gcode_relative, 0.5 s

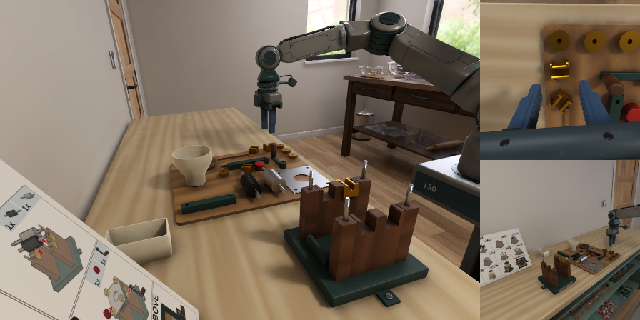R 487 -428 94, 1 0 -100, -7 100 0, 42. Base. Camera 824 374 342, -25 -89 -39, -95 30 -6

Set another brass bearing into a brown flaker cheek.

G91 G1 X-0.2 Y-0.6 Z-40.1
